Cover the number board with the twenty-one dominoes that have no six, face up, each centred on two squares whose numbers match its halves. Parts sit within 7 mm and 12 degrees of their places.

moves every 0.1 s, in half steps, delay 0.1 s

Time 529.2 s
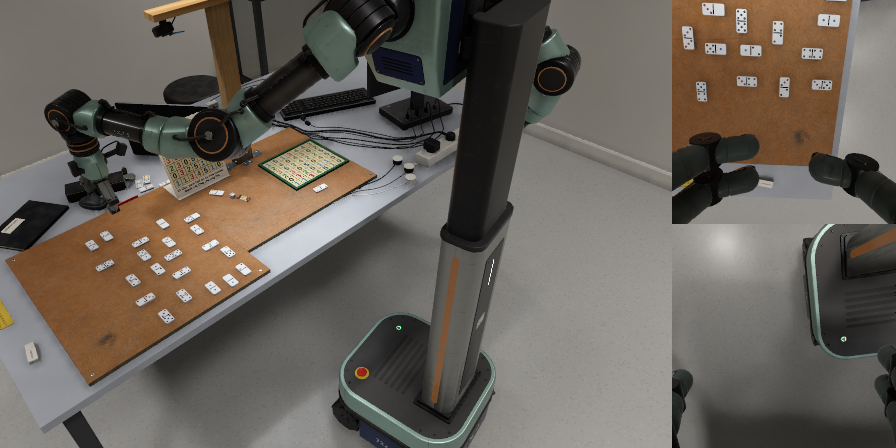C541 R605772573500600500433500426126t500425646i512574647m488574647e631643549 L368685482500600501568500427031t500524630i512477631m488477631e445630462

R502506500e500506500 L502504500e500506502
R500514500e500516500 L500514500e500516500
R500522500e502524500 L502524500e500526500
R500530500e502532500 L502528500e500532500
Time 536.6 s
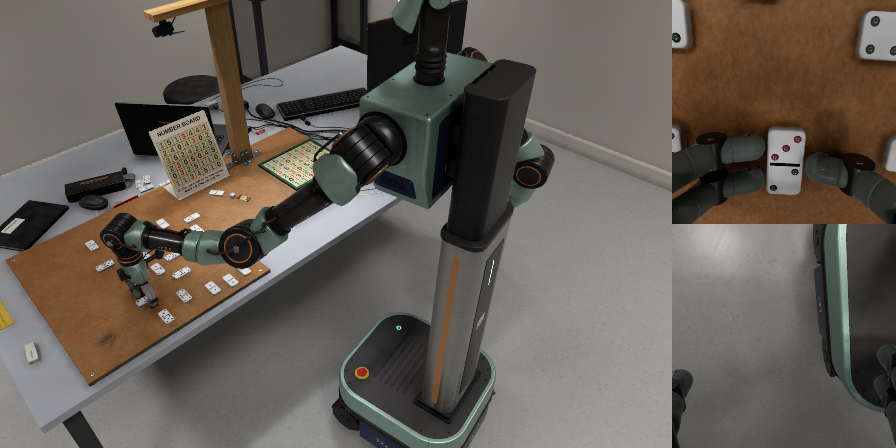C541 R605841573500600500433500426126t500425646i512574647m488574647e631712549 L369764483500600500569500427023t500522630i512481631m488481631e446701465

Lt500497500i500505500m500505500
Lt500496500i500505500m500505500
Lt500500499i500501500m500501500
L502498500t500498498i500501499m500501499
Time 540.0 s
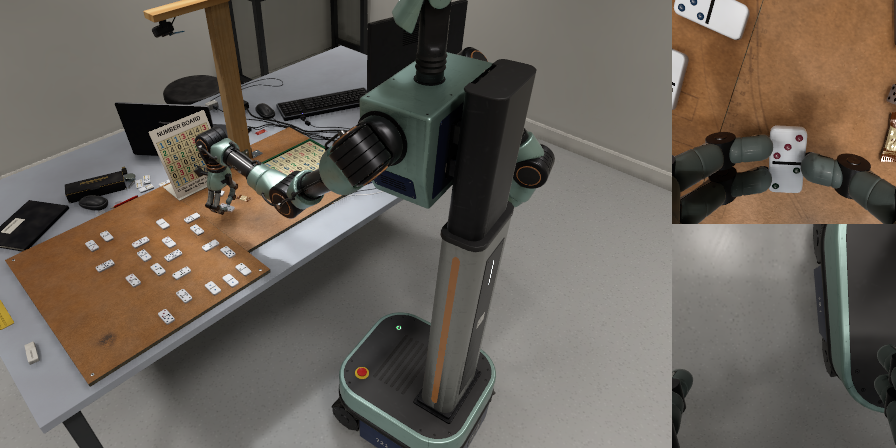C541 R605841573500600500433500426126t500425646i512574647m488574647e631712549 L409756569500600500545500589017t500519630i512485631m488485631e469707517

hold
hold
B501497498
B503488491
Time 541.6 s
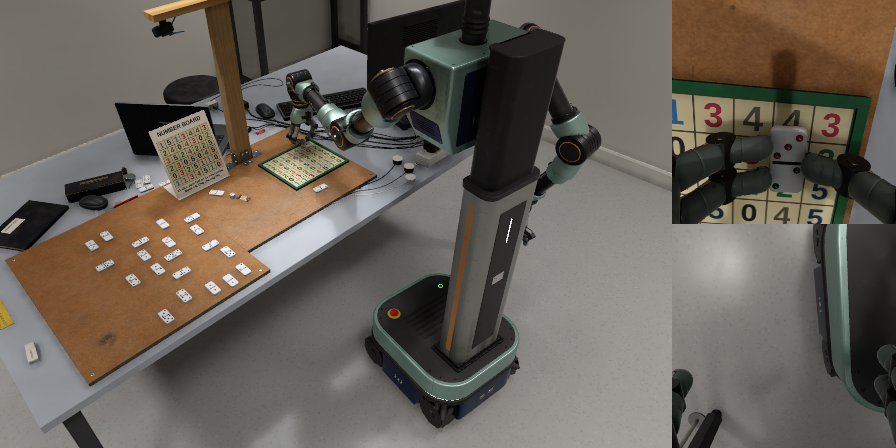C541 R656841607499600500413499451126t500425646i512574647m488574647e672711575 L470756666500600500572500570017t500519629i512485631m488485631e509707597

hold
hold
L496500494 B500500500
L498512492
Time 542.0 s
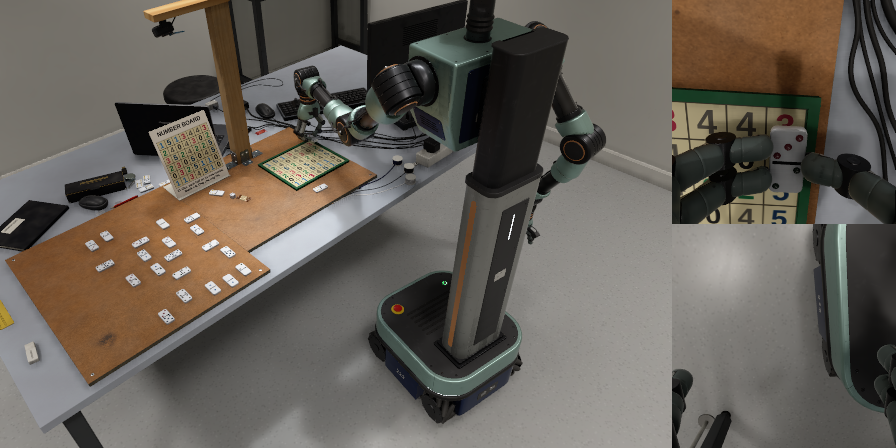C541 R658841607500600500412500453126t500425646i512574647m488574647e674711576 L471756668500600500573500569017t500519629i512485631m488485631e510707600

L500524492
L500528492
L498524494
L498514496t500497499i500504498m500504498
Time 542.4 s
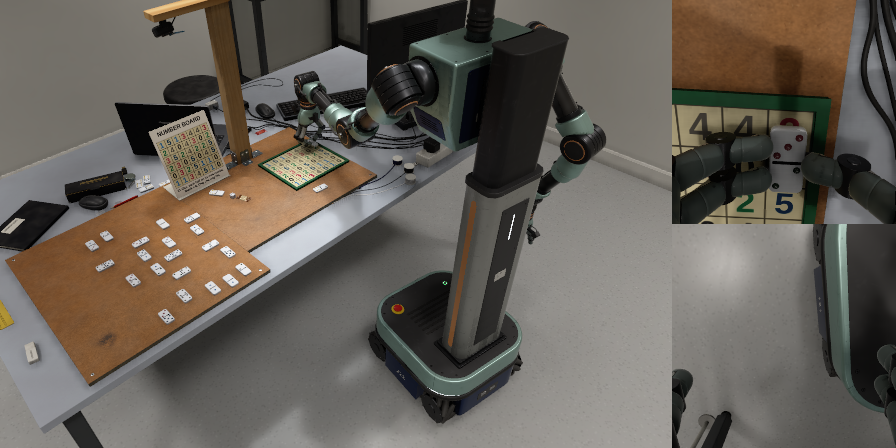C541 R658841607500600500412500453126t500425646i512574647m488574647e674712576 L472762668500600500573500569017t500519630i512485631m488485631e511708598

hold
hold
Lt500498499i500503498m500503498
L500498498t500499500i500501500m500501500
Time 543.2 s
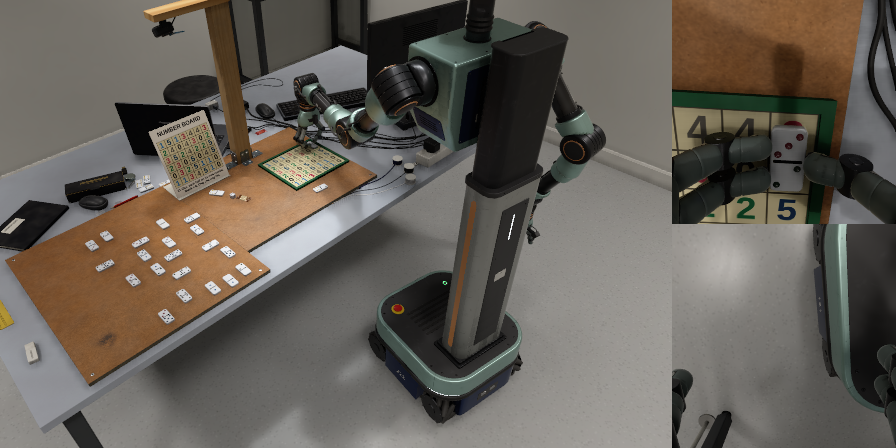C541 R658841607500600500412500453126t500425646i512574647m488574647e674712576 L472761668500600500573500569022t500522629i512483631m488483631e511708599

L491478483t500501500
L480480467
L465482450
L452486433
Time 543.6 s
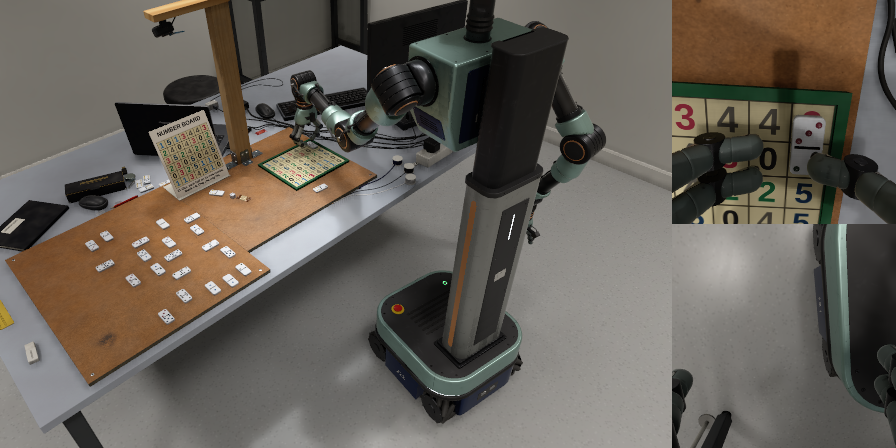C541 R658841607500600500412500453126t500425646i512574647m488574647e674712576 L467757661500600500573500569027t500523629i512479631m488479631e508711594

L445490421
L441494416
L437496412
L439498412
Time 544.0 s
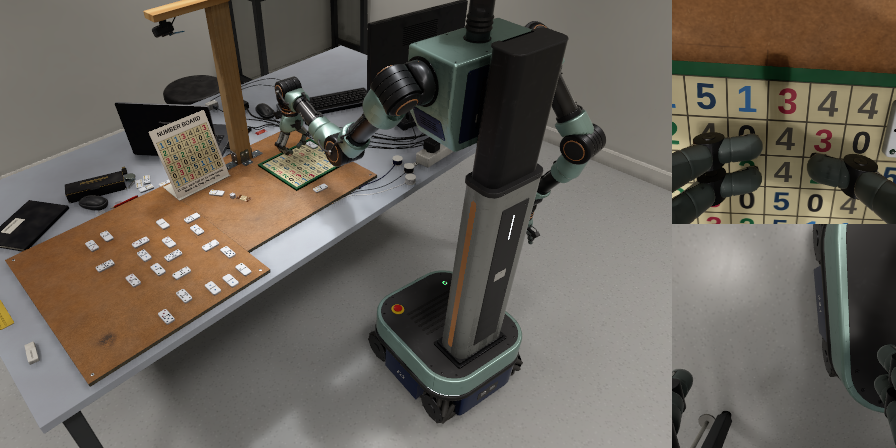C541 R658841607500600500412500453126t500425646i512574647m488574647e674712576 L454756644500600500573500569027t500523629i512479631m488479631e499715581

L441498414
L441498414
L439498414
L441498414
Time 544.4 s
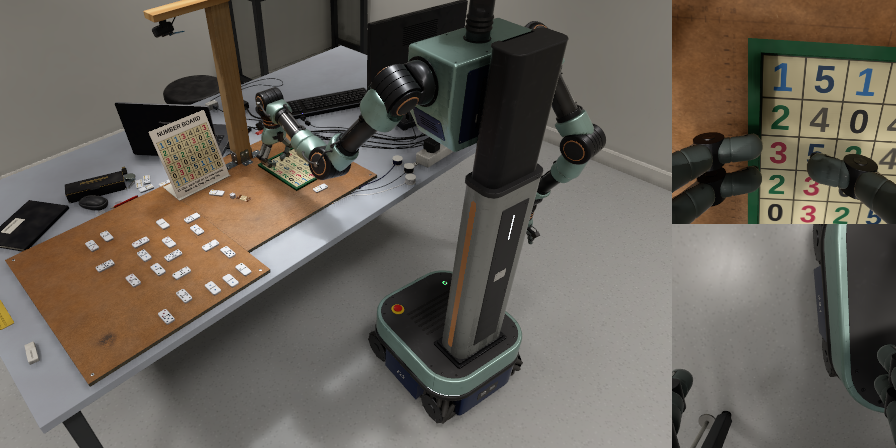C541 R658841607500600500412500453126t500425646i512574647m488574647e674712576 L441756625500600500573500569027t500523629i512479631m488479631e489716564

L439498414
L441498414
L441498414
L441498416
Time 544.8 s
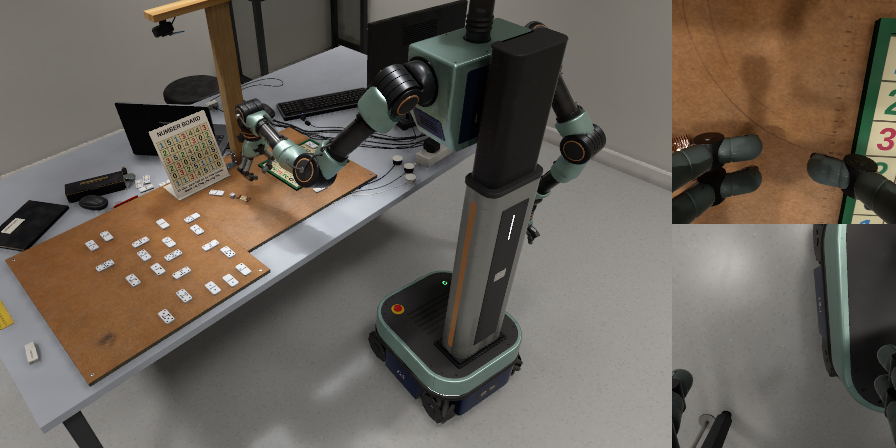C541 R658841607500600500412500453126t500425646i512574647m488574647e674712576 L428756606500600500573500569027t500523629i512479631m488479631e479710548

L441498414
L441498414
L439498414
L441498416
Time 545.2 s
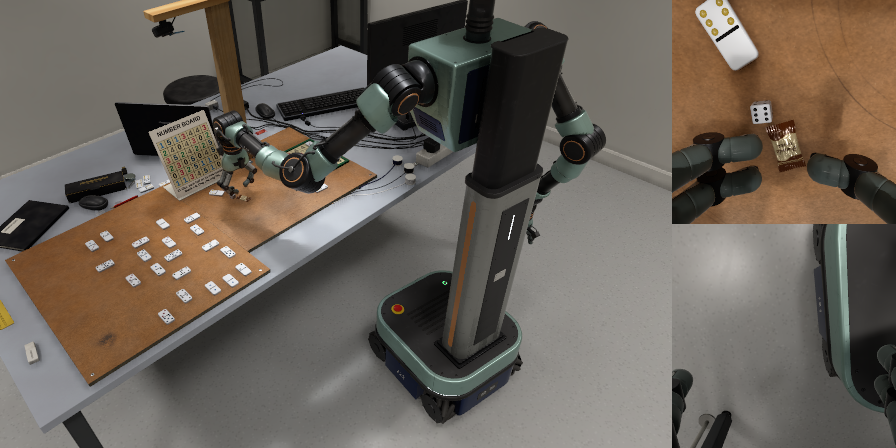C541 R658841607500600500412500453126t500425646i512574647m488574647e674712576 L414756588500600500573500569027t500523629i512479631m488479631e473702534

L441496416
L441496414
L441498414
L441498414
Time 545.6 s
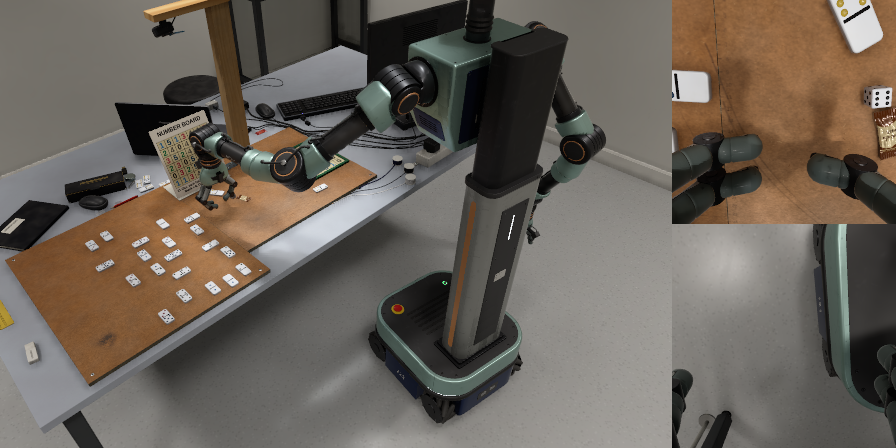C541 R658841607500600500412500453126t500425646i512574647m488574647e674712576 L401756569501600500573499569027t500523629i512479631m488479631e468694528

L443498420
L448496429
L463496446498502502500
L476496465
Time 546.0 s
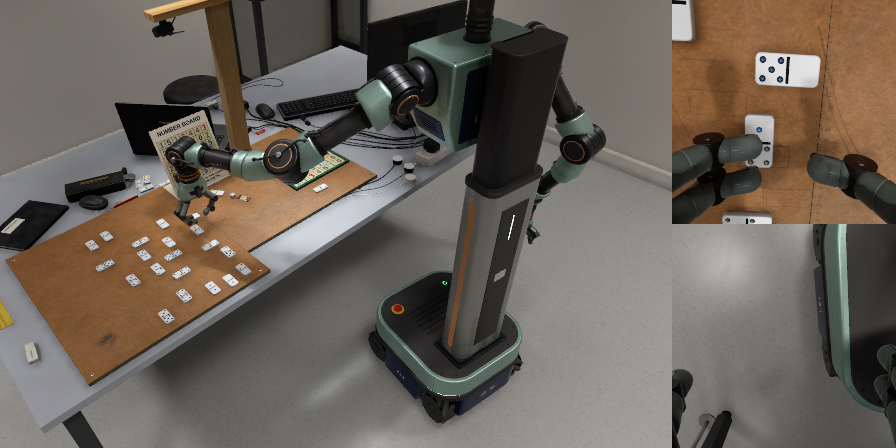C541 R658841607500600500412500453126t500425646i512574647m488574647e674712576 L390756554500600500573499568027t500523629i512479631m488479631e465689529

L491498483
hold
hold
hold
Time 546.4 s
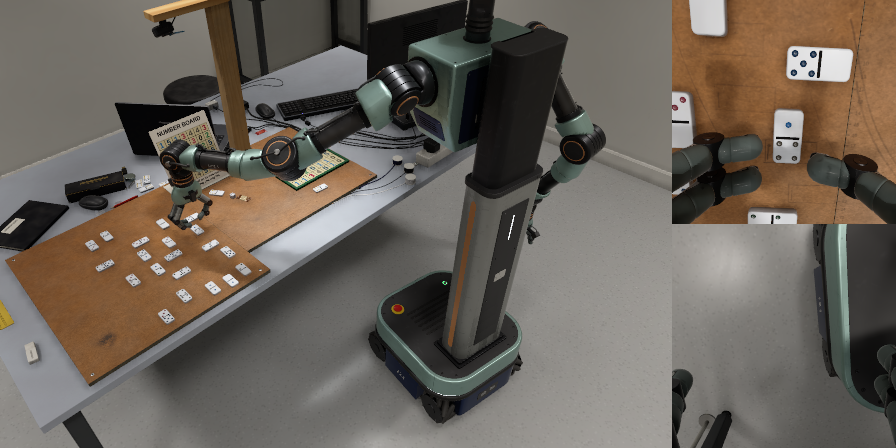C541 R658841607500600500412500453126t500425646i512574647m488574647e674712576 L389756552500600500573500568027t500523629i512479631m488479631e464688530

hold
hold
L502496502
hold
L502496502
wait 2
L502518502
L502538502
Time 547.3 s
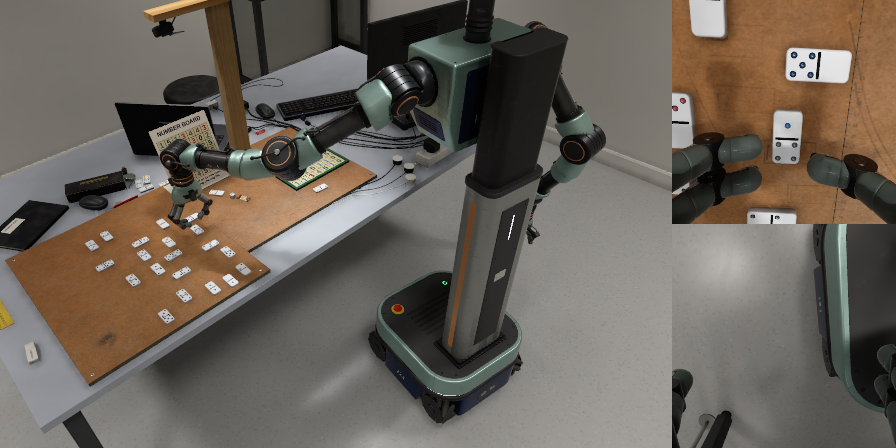C541 R658841607500600500412500453126t500425646i512574647m488574647e674712576 L388756552500600500573500568027t500523629i512479631m488479631e465688531

L502538502
L502526500
L502510500
hold
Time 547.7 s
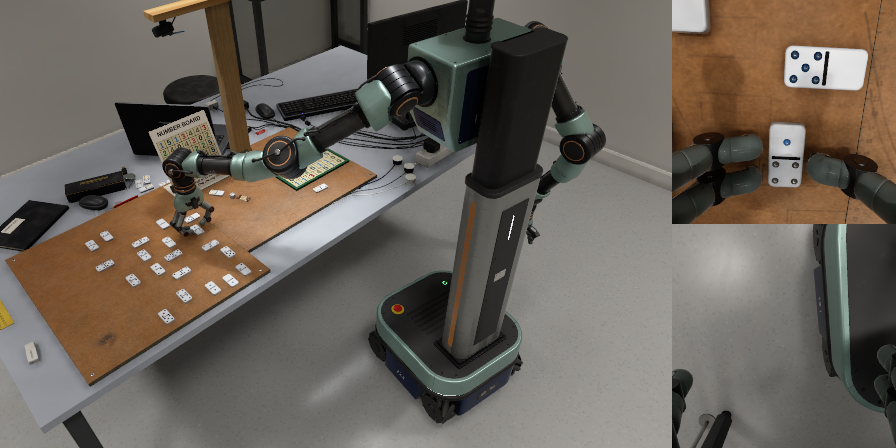C541 R658841607500600500412500453126t500425646i512574647m488574647e674712576 L389764552500600500573500568027t500523629i512479631m488479631e465690535

hold
Lt500494500i500504500m500504500
Li500505500m500505500
Lt500495500i500505500m500505500
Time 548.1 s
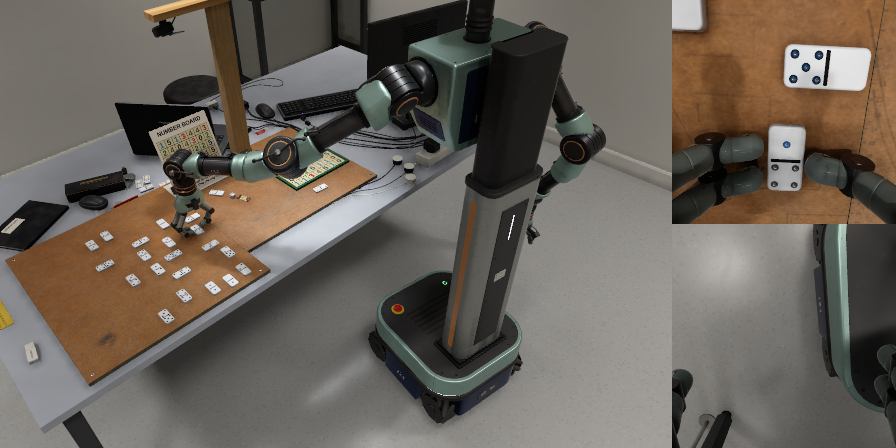C541 R658841607500600500412500453126t500425646i512574647m488574647e674712576 L389764552500600500573500568021t500519629i512481631m488481631e465690535

Lt500497500i500505500m500505500
Lt500502500i500501500m500501500
Lt500500499i500501499m500501499
Lt500498497i500502498m500502498
L502490500t500496499i500503499m500503499
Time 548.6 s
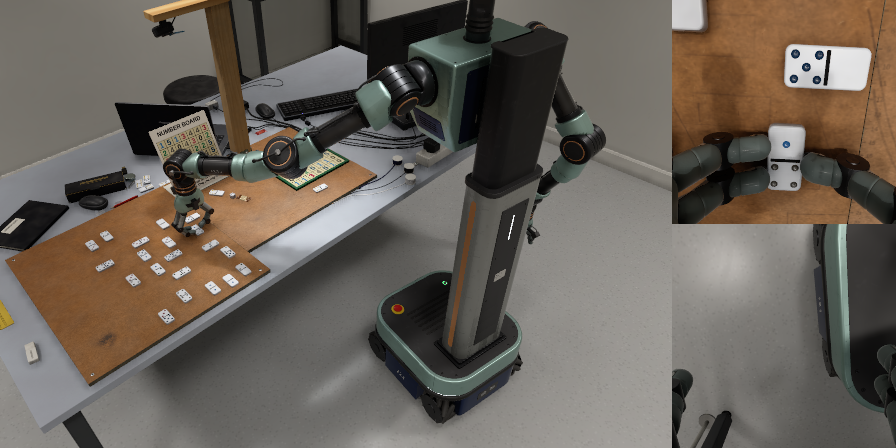C541 R658841607500600500412500453126t500425646i512574647m488574647e674712576 L389764552500600500573500568018t500519629i512484630m488484630e465690535

L504482502500502500500t500497499
L509472517500512500500
L518468535500526500500
L531470556500542500500
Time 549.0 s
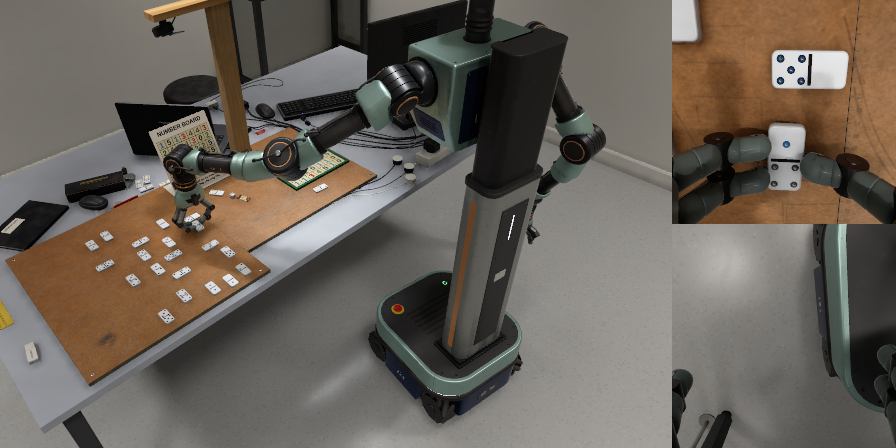C541 R658841607500600500412500453126t500425646i512574647m488574647e674712576 L390759556500600500579500561018t500519630i512484631m488484631e465690532

L542476575500556500500
L551484587500566498500
L557490594500570498500
L561494594500572500500
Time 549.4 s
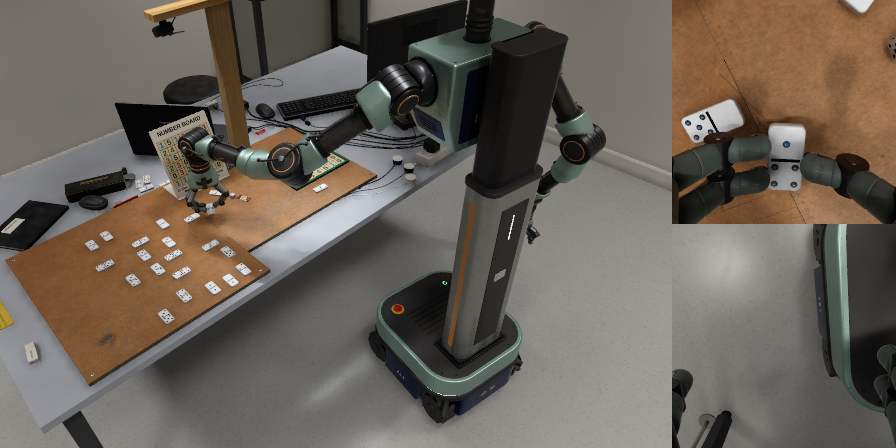C541 R658841607500600500412500453126t500425646i512574647m488574647e674712576 L400756574500600500598500518018t500519630i512484631m488484631e468696533

L561496590502572500500
L565498586502572498500
L569498586500572498500
L571498584500572500500
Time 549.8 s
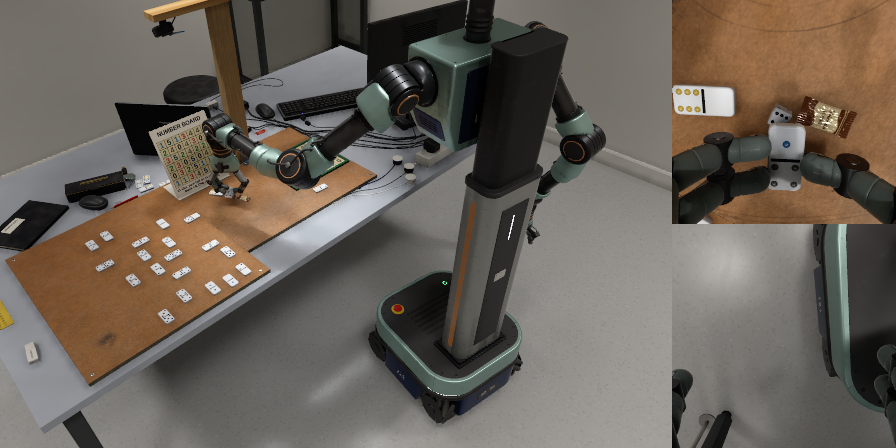C541 R658841607500600500412500453126t500425646i512574647m488574647e674712576 L414756593500600500593500464018t500519630i512484631m488484631e473704540

L571498580500572500500
L576498577500572500500
L580498577500572498500
L582498573500572498500
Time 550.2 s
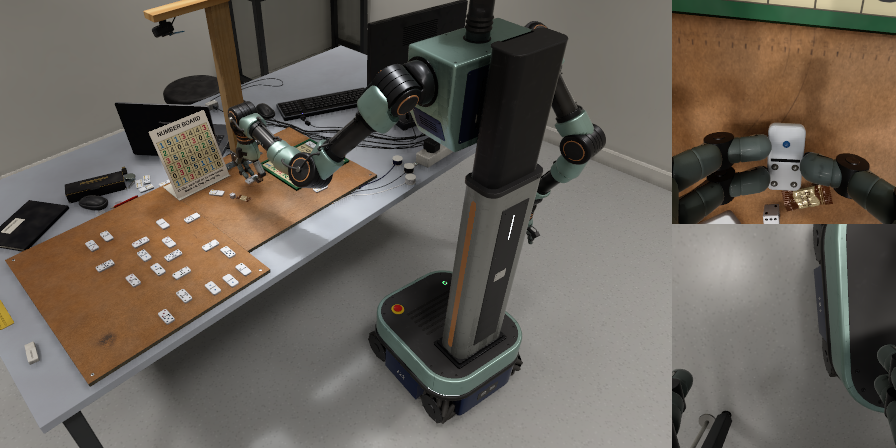C541 R658841607500600500412500453126t500425646i512574647m488574647e674712576 L430756610500600500561500421018t500519630i512484631m488484631e481712551

L584498571500572500500
L584498567500572500500
L586498565500572500500
L589498561500570500500
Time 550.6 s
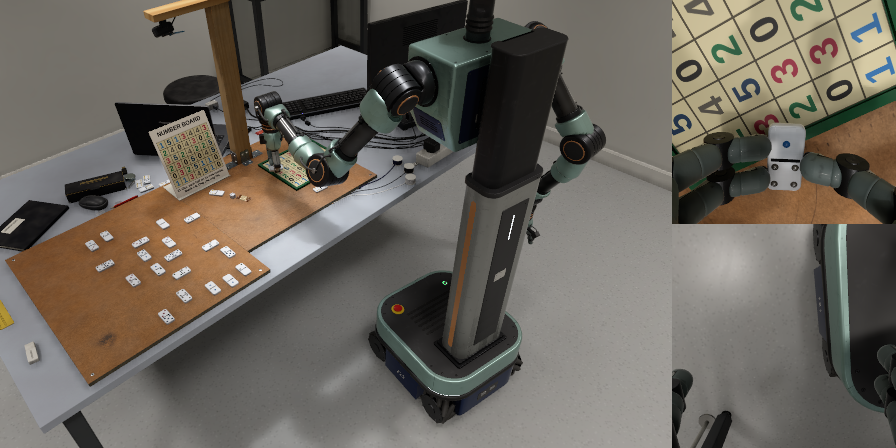C541 R658841607500600500412500453126t500425646i512574647m488574647e674712576 L448756626500600500511500401018t500519630i512484631m488484631e493719563

L595498560500572500500
L595498556500574500500
L595498552500574500500
L587498545500568500500
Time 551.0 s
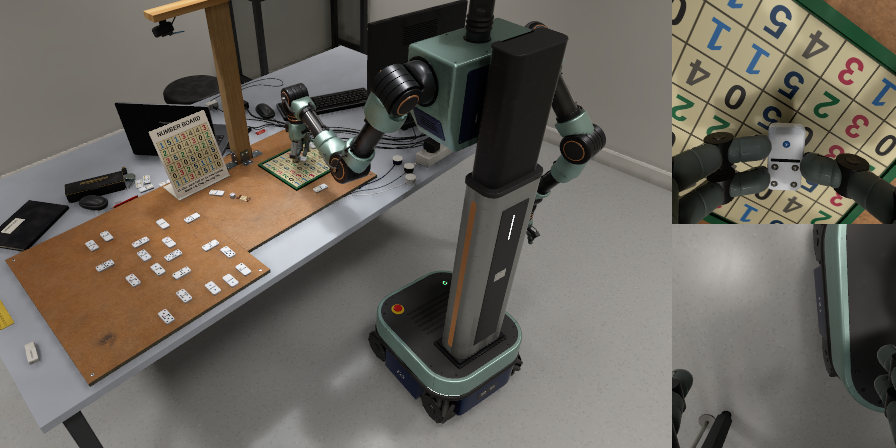C541 R658841607500600500412500453126t500425646i512574647m488574647e674712576 L469756638500600500458500409018t500519630i512484631m488484631e510723575

L582500539500562500500
L562500528500546500500
L543498519500530500500
L521498509500516500500
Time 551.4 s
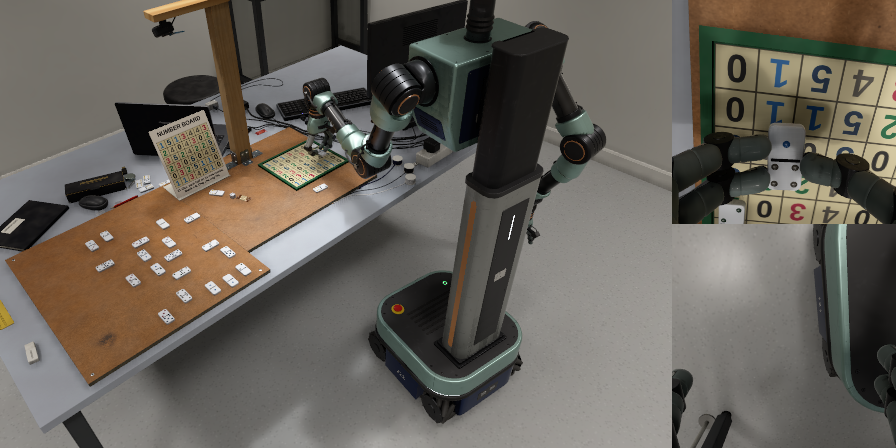C541 R658841607500600500412500453126t500425646i512574647m488574647e674712576 L483756645500600500429500430018t500519630i512484631m488484631e523723582

hold
hold
hold
hold
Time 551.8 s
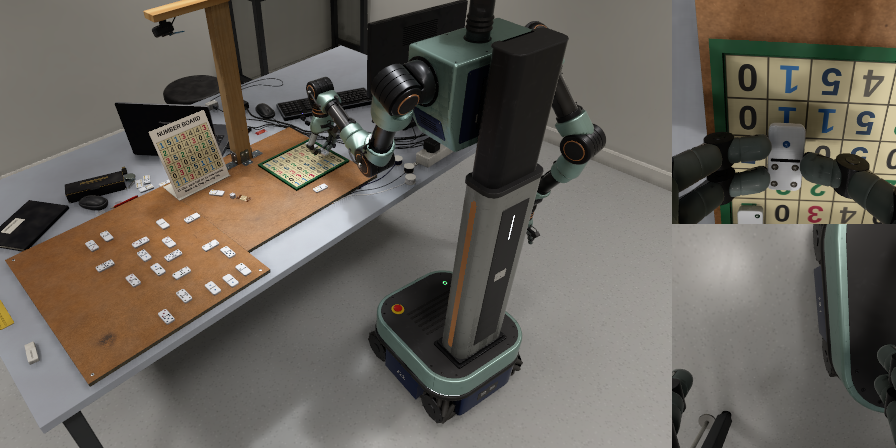C541 R658841607500600500412500453126t500425646i512574647m488574647e674712576 L484756645500600500427500432018t500519630i512484631m488484631e524723582

hold
L498500496
hold
hold
hold
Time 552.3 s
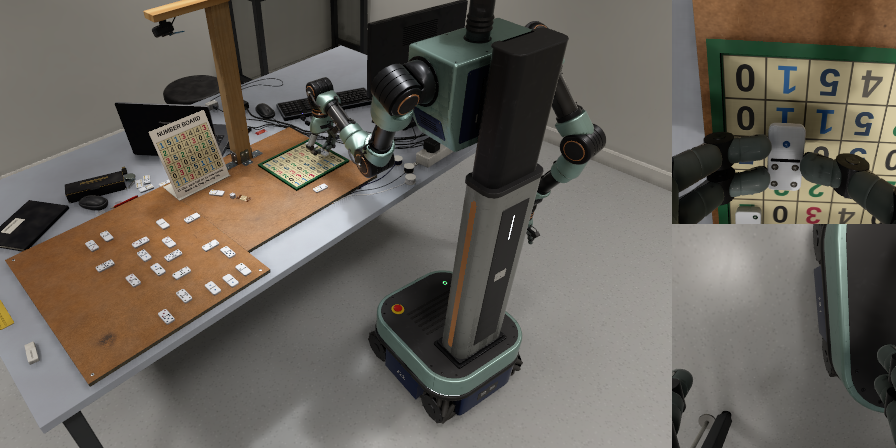C541 R658841607500600500412500453126t500425646i512574647m488574647e674712576 L483756645500600500427500432018t500519630i512484631m488484631e524723582

L500512498
L502526498
L502530498
L502524498
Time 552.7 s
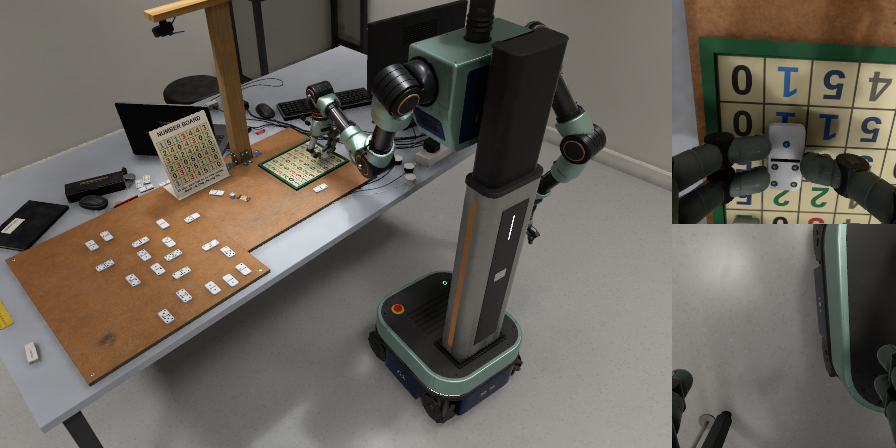C541 R658841607500600500412500453126t500425646i512574647m488574647e674712576 L484760645500600500427500432018t500519630i512484631m488484631e525724581

L500512498
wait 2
Lt500498499i500502499m500502499
Lt500500499i500501500m500501500
L500496498t500502500i500498500m500498500
